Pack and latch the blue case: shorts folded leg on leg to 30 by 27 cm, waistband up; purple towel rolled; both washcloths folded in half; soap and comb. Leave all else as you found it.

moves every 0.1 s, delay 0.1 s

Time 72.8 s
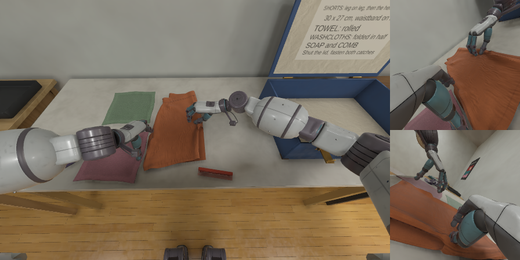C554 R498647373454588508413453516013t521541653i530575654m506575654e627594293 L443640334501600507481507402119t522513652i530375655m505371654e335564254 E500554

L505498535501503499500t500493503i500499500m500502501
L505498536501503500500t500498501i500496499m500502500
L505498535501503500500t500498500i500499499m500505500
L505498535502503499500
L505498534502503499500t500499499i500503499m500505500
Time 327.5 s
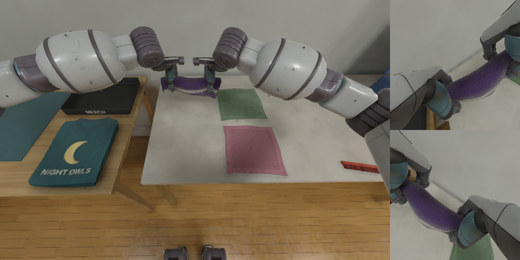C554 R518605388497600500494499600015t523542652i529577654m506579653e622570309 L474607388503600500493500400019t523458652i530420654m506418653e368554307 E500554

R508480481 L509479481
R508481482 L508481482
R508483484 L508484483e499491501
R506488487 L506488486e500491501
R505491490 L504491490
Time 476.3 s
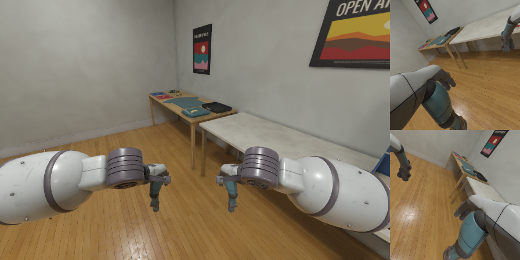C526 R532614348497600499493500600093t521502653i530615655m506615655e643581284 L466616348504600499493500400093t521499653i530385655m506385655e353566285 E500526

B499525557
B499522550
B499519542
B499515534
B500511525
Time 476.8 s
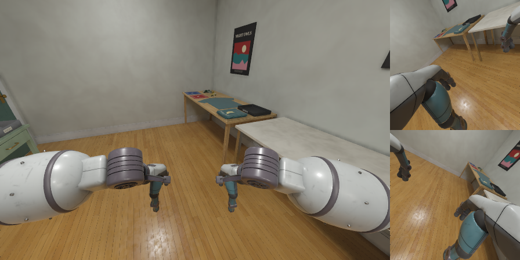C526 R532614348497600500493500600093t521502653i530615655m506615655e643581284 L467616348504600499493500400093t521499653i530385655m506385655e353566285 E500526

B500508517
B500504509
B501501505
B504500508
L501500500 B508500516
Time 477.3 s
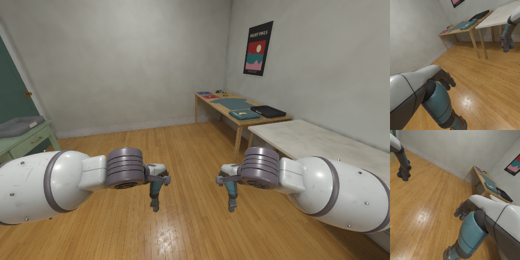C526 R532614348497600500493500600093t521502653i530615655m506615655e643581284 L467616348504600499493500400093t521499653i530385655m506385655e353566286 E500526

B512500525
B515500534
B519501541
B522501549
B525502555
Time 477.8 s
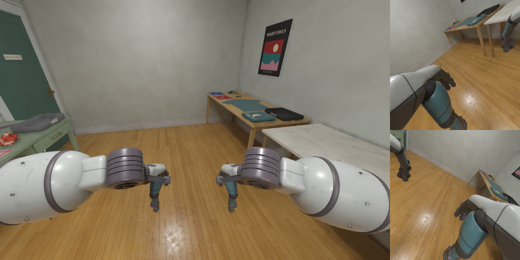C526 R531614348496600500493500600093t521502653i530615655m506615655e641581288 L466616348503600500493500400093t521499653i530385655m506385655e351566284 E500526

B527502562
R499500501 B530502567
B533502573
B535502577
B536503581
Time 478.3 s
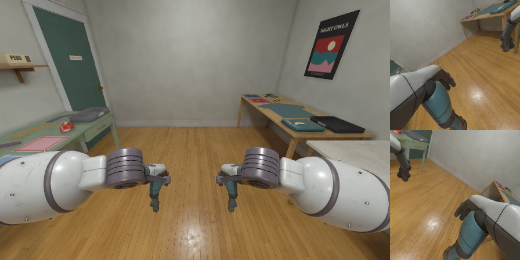C526 R531614348496600500493500600093t521502653i530615655m506615655e643581284 L466616348503600500493500400093t521499653i530385655m506385655e352566286 E500526

B538503585
B539503588
B540503589
B540504589
B540504590
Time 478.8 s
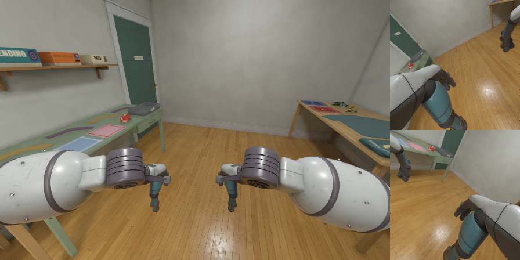C526 R531614348497600500493500600093t521502653i530615655m506615655e640581291 L466616348503600499493500400093t521499653i530385655m506385655e350566283 E500526

B540503590
B539503588
B539503585
B537503582
B535502579
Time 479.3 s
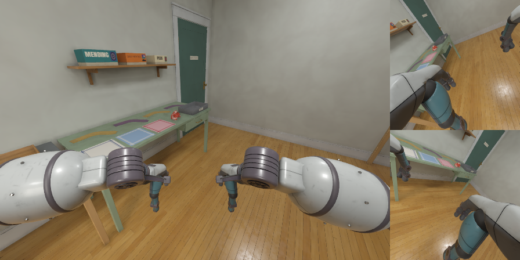C526 R531614348497600500493500600093t521502653i530615655m506615655e643581284 L466616348503600499493500400093t521499653i530385655m506385655e352566285 E500526

B533502575
B531502570
B529502564
B526501558
B523501551
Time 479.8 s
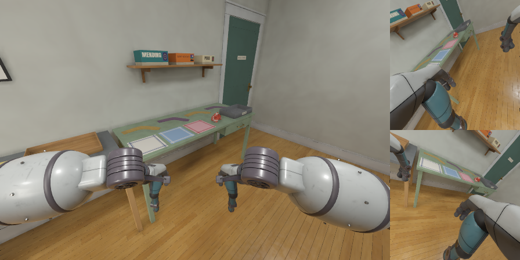C526 R531614348497600499493500600093t521502653i530615655m506615655e643581284 L466616348503600499493500400093t521499653i530385655m506385655e352566285 E500526

B520501544
B516501536
B513500528
B509500520
B505500512
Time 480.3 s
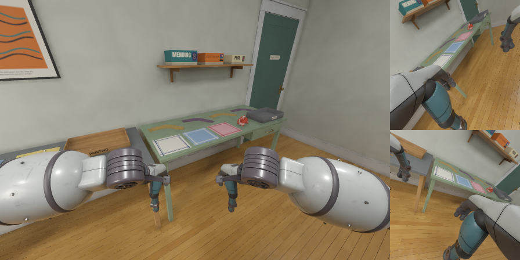C526 R531614348497600499493500600093t521502653i530615655m506615655e643581284 L466616348503600499493500400093t521499653i530385655m506385655e353566285 E500526

hold
hold
hold
hold
hold
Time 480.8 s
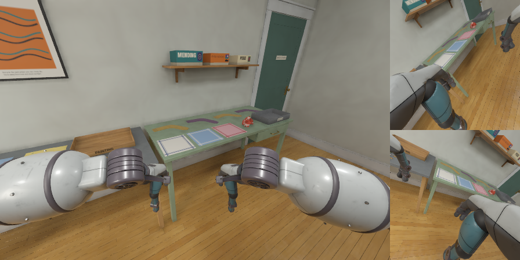C526 R531614348497600500493500600093t521502653i530615655m506615655e643581284 L466616348503600500493500400093t521499653i530385655m506385655e353566286 E500526

hold
E512499
E536498
E570497
E604495
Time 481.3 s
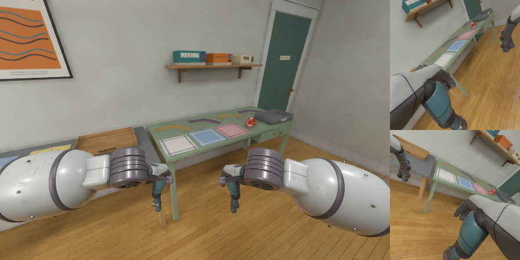C526 R536614347497600500497500600093t521502653i530615655m506615655e645581279 L471616349503600499489500401093t521499653i530385655m506385655e355566291 E502526

E631494
E648493
E653493
E645494
E624495
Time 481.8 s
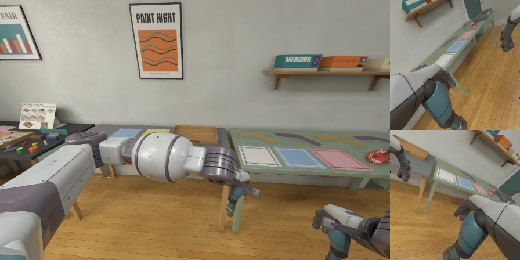C524 R599615302497600502556500583093t521502653i530615655m506615655e647582183 L548617343502600498433500426093t521499653i530385655m506385655e420567364 E538524

E593496
E556498
hold
hold
hold
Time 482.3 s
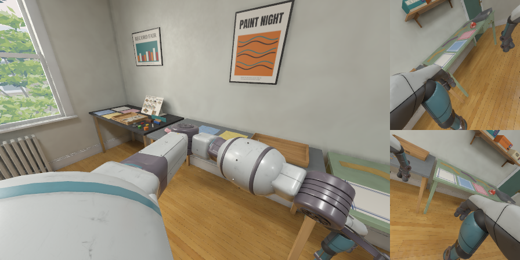C523 R622615249498600503588500548093t521502653i530615655m506615655e611582121 L595617308501600497406500465093t521499653i530385655m506385655e491567385 E565523

hold
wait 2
E497500
E482501
E455504
E420507
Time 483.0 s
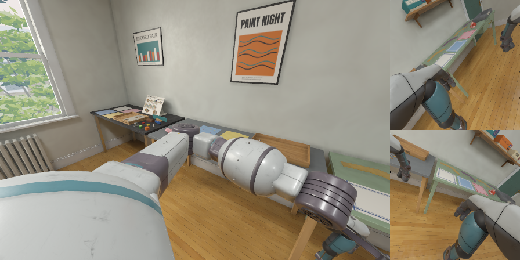C523 R622615251498600503587500550093t521502653i530615655m506615655e613582123 L594617310501600497407500463093t521499653i530385655m506385655e488567385 E564523

E387510
E362512
E349513
E348513
E360512
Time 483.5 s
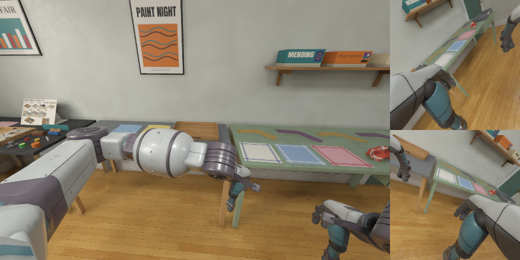C526 R586614317497600501543500590093t521502653i530615655m506615655e652581207 L530616349503600498445500417093t521499653i530385655m506385655e400566350 E529526

E384510
E419507
hold
hold
hold
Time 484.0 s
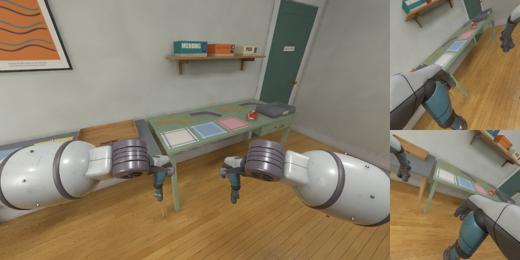C529 R533613348497600500495500600093t521502653i530615655m506615655e644580282 L468615349503600499492500400093t521499653i530385655m506385655e353565288 E501529

hold
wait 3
B500500499
B500500496
B500500492
B500500487
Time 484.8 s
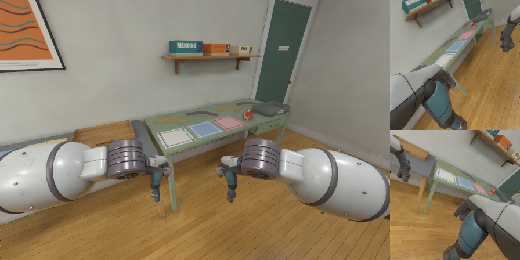C529 R532613348497600500493500600093t521502653i530615655m506615655e643580284 L467615348503600499493500400093t521499653i530385655m506385655e353565286 E500529

B500500483
B500500478
B500500474
B500500469
B500500464
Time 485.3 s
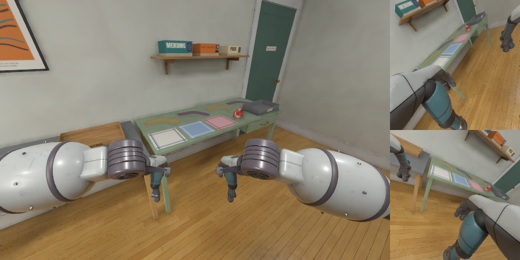C529 R532613348497600500493500600093t521502653i530615655m506615655e643580284 L467615348503600499493500400093t521499653i530385655m506385655e353565286 E500529

B500500460
B500500456
B500500452
B500500447
B500500444
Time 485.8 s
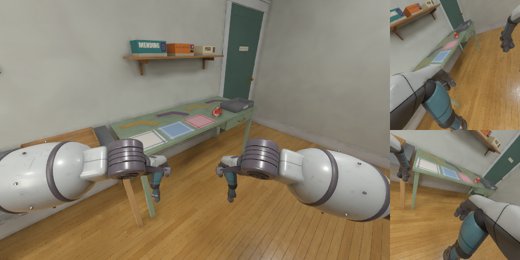C529 R532613348497600500493500600093t521502653i530615655m506615655e643580284 L467615348503600499493500400093t521499653i530385655m506385655e353565286 E500529

B500500440
B500500437
B500500433
B500500430
B500500427
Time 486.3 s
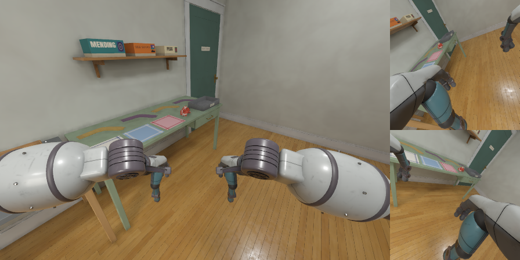C529 R532613348496600500493500600093t521502653i530615655m506615655e643580284 L467615348503600499493500400093t521499653i530385655m506385655e353565286 E500529

B500500424
B500500421
B500500418
B500500416
B500500414
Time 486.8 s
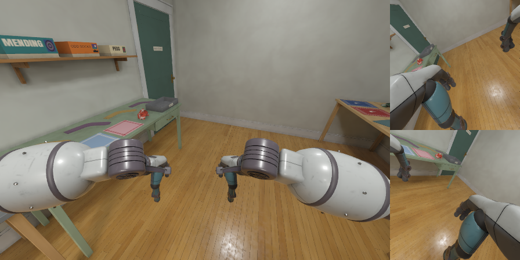C529 R532613348496600500493500600093t521502653i530615655m506615655e643580284 L467615348503600499493499400093t521499653i530385655m506385655e353565286 E500529

B500500413
B500500411
B500500410
B500500408
B500500407
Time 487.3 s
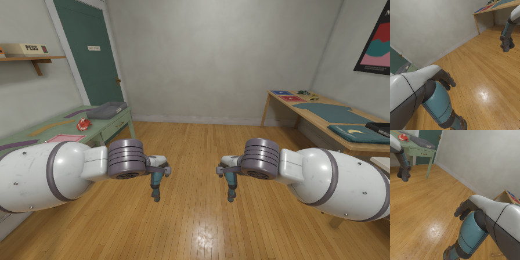C529 R532613348496600500493500600093t521502653i530615655m506615655e643580284 L467615348503600499493499400093t521499653i530385655m506385655e353565286 E500529

B500500406
B500500406
B500500406
B500500406
B500500406
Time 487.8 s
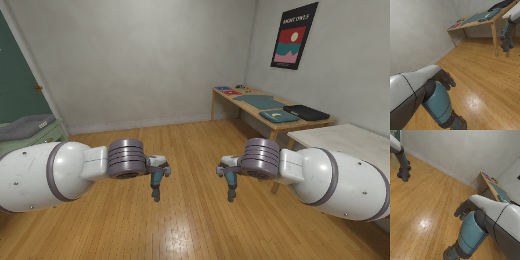C529 R532613348496600500493500600093t521502653i530615655m506615655e643580284 L467615348503600499493499400093t521499653i530385655m506385655e353565286 E500529

B500500406
B500500407
B500500408
B500500409
B500500411
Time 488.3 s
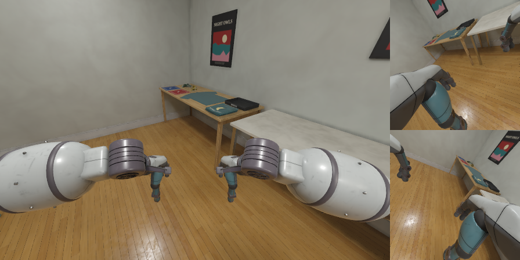C529 R532613348496600500493500600093t521502653i530615655m506615655e643580284 L467615348503600499493499400093t521499653i530385655m506385655e353565286 E500529

B500500412
B500500414
B500500416
B500500419
B500500421
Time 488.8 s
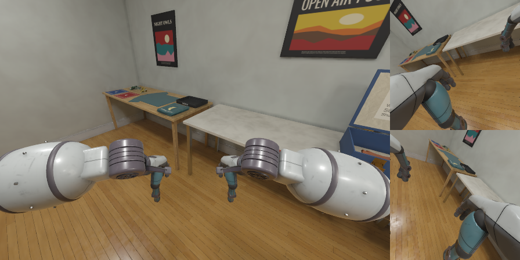C529 R532613348496600500493500600093t521502653i530615655m506615655e643580284 L467615348503600499493499400093t521499653i530385655m506385655e353565286 E500529

B500500423
B500500426
B500500429
B500500433
B500500436
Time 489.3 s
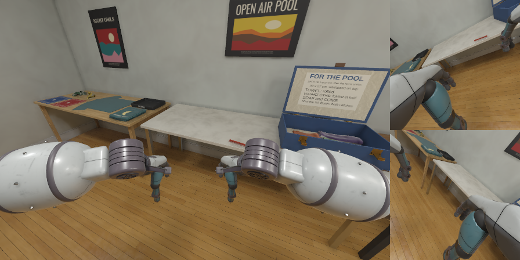C529 R532613348496600500493500600093t521502653i530615655m506615655e643580284 L467615348503600499493499400093t521499653i530385655m506385655e353565286 E500529

B500500440
B500500443
B500500447
B500500451
B500500455
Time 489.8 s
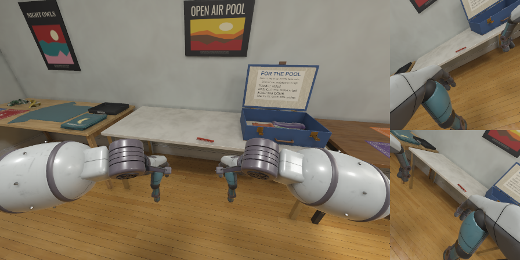C529 R532613348496600500493500600093t521502653i530615655m506615655e643580284 L467615348503600499493500400093t521499653i530385655m506385655e353565286 E500529

B500500459
B500500463
B500500468
B500500473
B500500477
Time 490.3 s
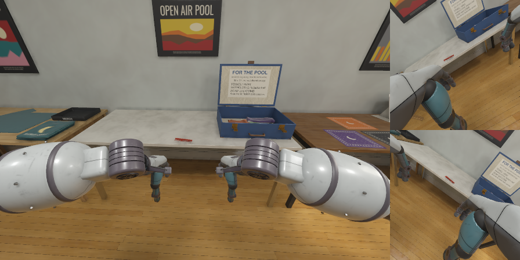C529 R532613348496600500493500600093t521502653i530615655m506615655e644580283 L467615348503600499493500400093t521499653i530385655m506385655e353565287 E500529

B500500482
B500500486
B500500491
hold
hold
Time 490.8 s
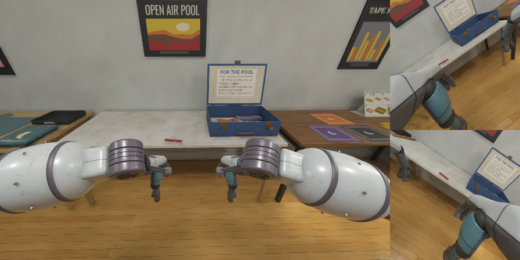C529 R532613348496600500493500600093t521502653i530615655m506615655e643580284 L467615348503600499493500400093t521499653i530385655m506385655e353565286 E500529

hold
B501500500
B504500500
B510501500
B517501500
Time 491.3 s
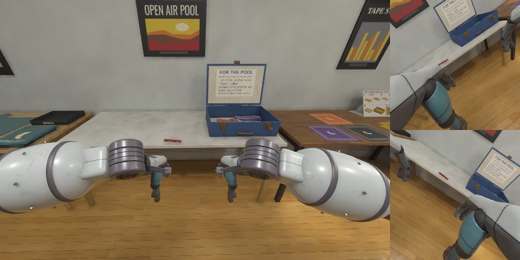C529 R532613348497600500493500600093t521502653i530615655m506615655e643580285 L467615348503600500493500400093t521499653i530385655m506385655e353565287 E500529

B523502500
B529502500
B535503500
B541503500
B546504501
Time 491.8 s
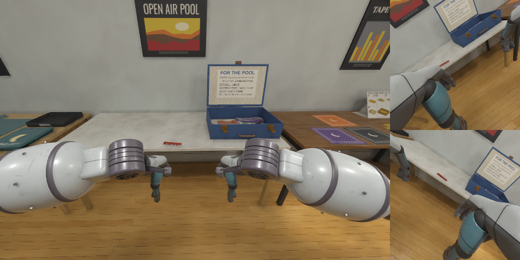C529 R532613348497600500493500600093t521502653i530615655m506615655e643580285 L467615348503600500493500400093t521499653i530385655m506385655e353565286 E500529

B551504501
B556504501
B560504500
B564505501
B568505501
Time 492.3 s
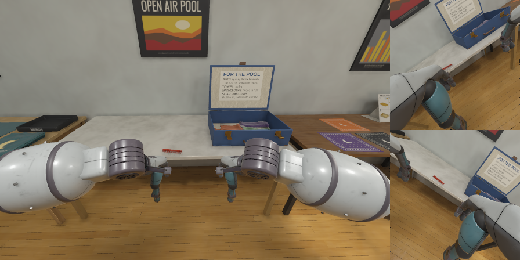C529 R532613348497600500493500600093t521502653i530615655m506615655e643580284 L467615348503600500493500400093t521499653i530385655m506385655e353565286 E500529

B571506501
B573506501
B575506501
B577506501
B579506500
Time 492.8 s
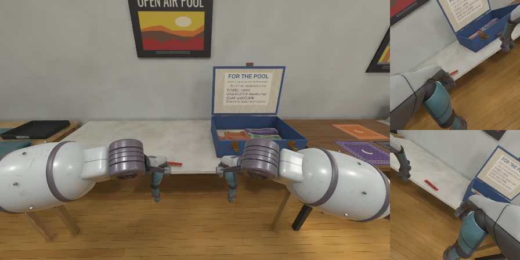C529 R532613348497600500493500600093t521502653i530615655m506615655e643580284 L467615348503600499493500400093t521499653i530385655m506385655e353565286 E500529

B580506501
B580506501
B579506501
B578506501
B576506501
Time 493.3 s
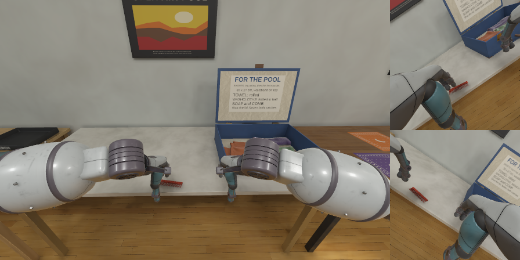C529 R532613348497600500493500600093t521502653i530615655m506615655e643580284 L467615348503600499493500400093t521499653i530385655m506385655e353565286 E500529

B574506501
B572505501
B570505501
B567505501
B563505500
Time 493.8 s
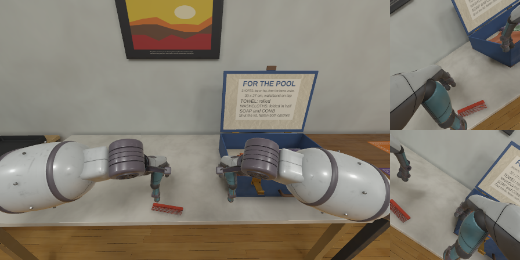C529 R532613348497600500493500600093t521502653i530615655m506615655e643580284 L467615348503600499493500400093t521499653i530385655m506385655e353565286 E500529

B558504500
B553504500
B549504501
B544504501
B538503501
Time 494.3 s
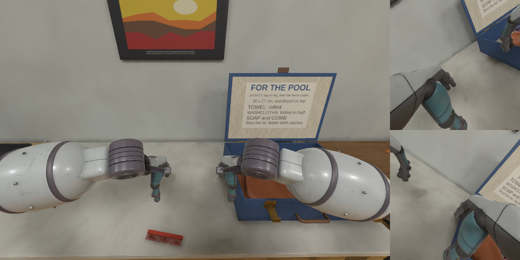C529 R532613348497600500493500600093t521502653i530615655m506615655e643580284 L467615348503600499493500400093t521499653i530385655m506385655e353565286 E500529

B532502500
B526502500
B520502500
B514501500
B508500500
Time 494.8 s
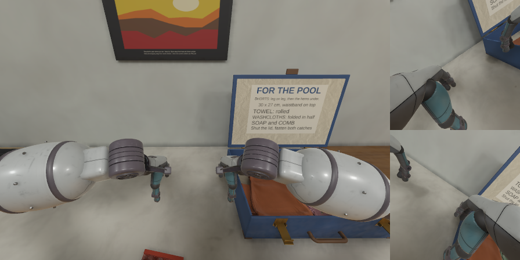C529 R532613348497600500493500600093t521502653i530615655m506615655e643580284 L467615348503600499493499400093t521499653i530385655m506385655e352565286 E500529

hold
hold
hold
hold
hold
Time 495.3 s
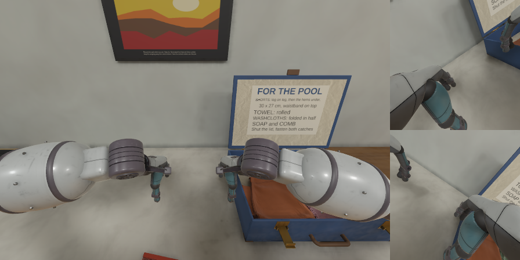C529 R532613348497600500493500600093t521502653i530615655m506615655e643580284 L467615348503600499493500400093t521499653i530385655m506385655e353565286 E500529

hold
hold
hold
hold
E499508
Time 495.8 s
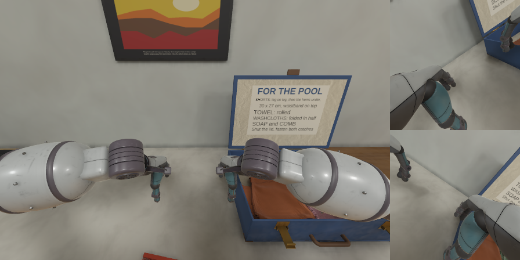C529 R532613348497600500493500600093t521502653i530615655m506615655e643580284 L467615348503600499493500400093t521499653i530385655m506385655e353565286 E500529

E499531
E500559
E500578
E500574
hold
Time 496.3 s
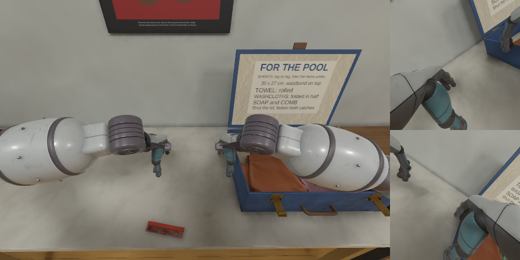C539 R531609350497600500493500600093t521502653i530615655m506615655e643576286 L466611349503600499493500400093t521499653i530385655m506385655e353561287 E500539

hold
hold
hold
hold
hold
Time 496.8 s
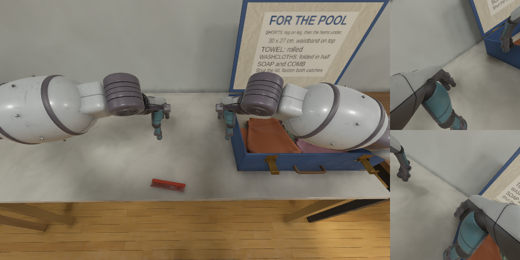C549 R531606351497600500493500600093t521502653i530615655m506615655e643573288 L466607351503600499493500400093t521499653i530385655m506385655e352557289 E500549

hold
L500500508500502500500
L500500517500504500500
L499501528500506501500
L500502535500507501500
L500502542501509501500e507497510
L500503546501510500500e509497511
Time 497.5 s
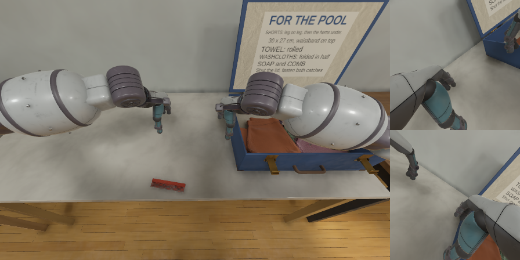C549 R531606351497600500493500600093t521502653i530615655m506615655e643573288 L466608361502600499486499401093t521499653i530385655m506385655e354558291 E500549

L499503549501510500500e511498513
L500504549501510500500e513500515
L500505548501511501500
L500504548501511501500
L500504548501511500500
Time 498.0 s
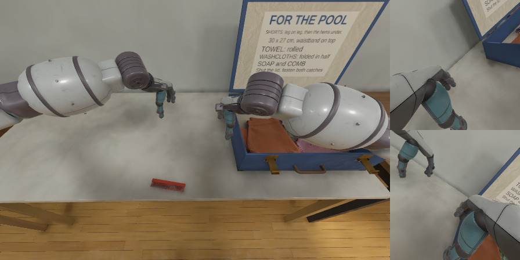C549 R531606351497600500493500600093t521502653i530615655m506615655e643573288 L466610385501600499468499405093t521499653i530385655m506385655e360556298 E500549

L500505548502511500500e518500517
L501507548502512499500
L501507548503514498500
L502510547503515497500
L503509547504515497500
